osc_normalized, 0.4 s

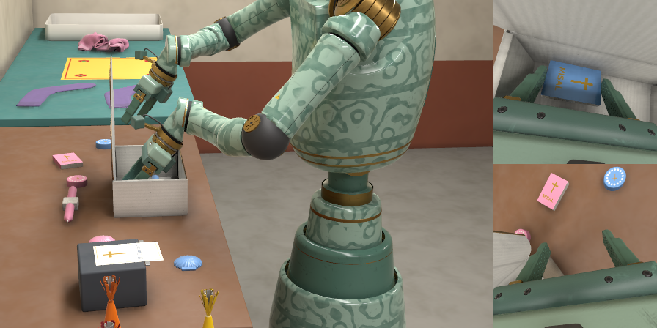R 510 -226 132, 52 -16 -84, -46 -88 -12, 82. L 529 48 46, 64 0 -76, -1 -100 -1, 84. Base. Camera 525 1687 667, -15 -93 -33, -99 15 3

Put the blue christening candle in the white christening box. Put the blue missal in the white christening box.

[0.121, -0.354, -0.046, -0.130, -0.137, 0.384, -0.49, 0.002, 0.001, -0.106, -0.001, 0.009, 0.000, -0.76, 0.000, 0.000, 0.000]
